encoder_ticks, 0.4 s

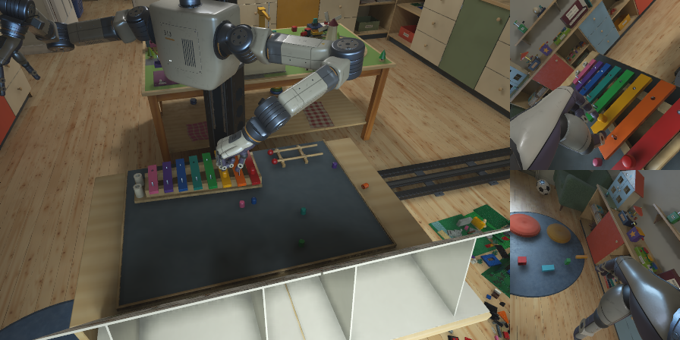R joints 68 62 -38 113 -113 96 -142, 535 -321 252, 0 0 -100, 100 0 0, 96, tips 15 -12 123, 21 106 124, 4 106 125, -13 107 122, -28 104 102. L joints 44 95 -52 113 123 -54 -56, 415 369 98, 3 -5 -100, -46 89 -6, 14, tips 15 -27 124, 16 -67 126, 6 -44 74, -10 -40 66, -21 -39 59. Torso joints 597. Base. Camera 1007 771 720, -66 -36 -66, -48 88 0
2827,2749,1610,3330,757,3139,432,96,15,-12,123,21,106,124,4,106,125,-13,107,122,-28,104,102,2544,3126,1462,3336,3443,1430,1413,14,15,-27,124,16,-67,126,6,-44,74,-10,-40,66,-21,-39,59,597,0,0,2048

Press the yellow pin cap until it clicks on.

2829,2746,1608,3328,755,3140,432,96,15,-12,123,21,106,124,4,106,125,-13,107,122,-28,104,102,2531,3125,1446,3326,3450,1447,1385,14,16,-27,124,15,-67,125,6,-44,74,-10,-40,65,-21,-39,59,597,0,0,2048
